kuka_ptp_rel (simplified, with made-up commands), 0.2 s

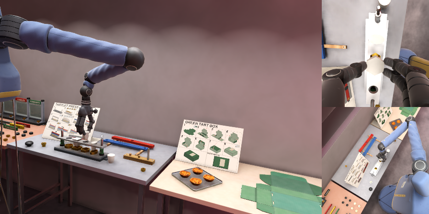R joints 71 71 -100 131 -73 -23 -23, 454 -394 965, 0 -1 -100, -99 16 0, 39, tips 0 -32 176, 15 30 178, -15 30 178. Torso joints 925. Base. Camera -900 -1172 1419, 96 20 -17, 22 -97 7

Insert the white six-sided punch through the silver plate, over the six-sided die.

PTP_REL {A1 -1.09, A2 -0.52, A3 -0.25, A4 -0.91, A5 1.07, A6 -0.86, A7 -0.69}
GRIP(24.7)
